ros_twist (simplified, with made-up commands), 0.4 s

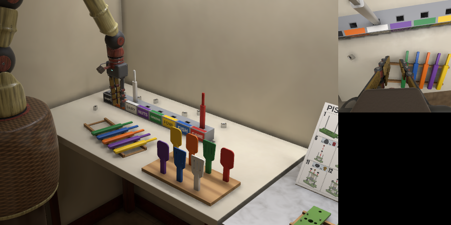R 535 -47 108, 2 -1 -100, -10 -100 0, 30. Base. Camera -670 -1440 889, 67 61 -42, 67 -74 0

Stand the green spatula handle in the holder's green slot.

twist: {linear: {x: -0.120, y: -0.059, z: -0.042}, angular: {x: 0.22, y: 1.53, z: -0.16}}
gripper: {position: 0.030}
cmd_vel: {linear: {x: 0.000, y: 0.000}, angular: {z: 0.000}}
